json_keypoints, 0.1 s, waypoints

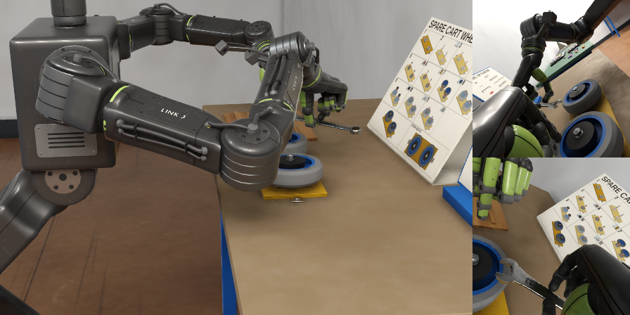R 501 20 92, 11 17 -98, 66 72 20, 3, tips 17 33 108, 19 56 108, 6 44 64, -10 42 57, -22 41 52. L 434 158 102, 8 -50 -87, -15 85 -50, 0, tips 21 -44 80, 18 -48 125, 6 -44 75, -10 -41 66, -22 -39 60. Base. Camera 209 -1454 508, 8 95 -31, 100 -9 -2
{"right": {"points": [487.0, -0.3, 209.9, 493.2, 11.9, 90.1, 508.3, 28.2, 94.7], "thumb": [17.1, 32.7, 107.6], "index": [18.5, 56.3, 108.0], "middle": [6.3, 44.5, 64.2], "ring": [-10.4, 42.0, 57.1], "little": [-21.7, 40.9, 52.4]}, "left": {"points": [424.5, 217.2, 205.7, 432.2, 166.3, 96.9, 435.2, 149.3, 106.9], "thumb": [21.1, -44.4, 80.1], "index": [17.7, -47.7, 124.5], "middle": [5.9, -43.6, 74.8], "ring": [-10.3, -40.6, 65.9], "little": [-22.3, -38.8, 60.0]}, "base": [0.0, 0.0, 0.000]}

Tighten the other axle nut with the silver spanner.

{"right": {"points": [495.4, 12.1, 201.0, 501.5, 25.5, 81.4, 514.3, 40.9, 85.6], "thumb": [17.1, 36.2, 105.4], "index": [19.3, 50.8, 104.6], "middle": [6.3, 44.6, 64.2], "ring": [-10.6, 42.2, 56.7], "little": [-21.3, 40.8, 52.5]}, "left": {"points": [425.2, 215.1, 206.4, 432.8, 164.9, 97.2, 435.8, 147.8, 107.1], "thumb": [21.4, -44.4, 80.2], "index": [17.0, -48.1, 124.8], "middle": [5.9, -43.6, 74.7], "ring": [-10.3, -40.7, 65.8], "little": [-22.3, -38.8, 60.3]}, "base": [0.6, 0.3, 0.000]}
